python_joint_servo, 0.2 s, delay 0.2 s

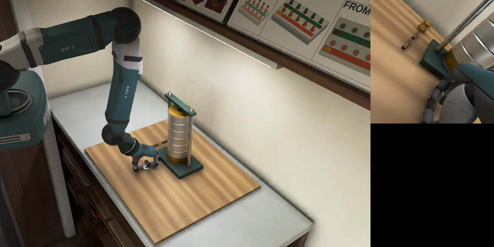R joints -8 72 123 -52 0, 449 68 7, 1 0 -100, 99 13 1, 11, tips 17 26 106, 18 61 107, 6 43 73. Torso joints 876. Base. Camera 242 -935 928, 27 77 -57, 95 -31 3
arm.servo_j([-0.134, 1.262, 2.139, -0.910, 0.002])
arm.gripper.move(0.011)
arm.move_thumb(0.017, 0.026, 0.106)
arm.move_index(0.018, 0.061, 0.107)
arm.move_middle(0.006, 0.043, 0.073)
torso.move(0.876)
base.move(0.000, 0.000, 0.000)

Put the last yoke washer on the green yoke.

arm.servo_j([-0.132, 1.223, 2.173, -0.899, 0.000])
arm.gripper.move(0.004)
arm.move_thumb(0.017, 0.031, 0.106)
arm.move_index(0.018, 0.058, 0.106)
arm.move_middle(0.007, 0.044, 0.068)
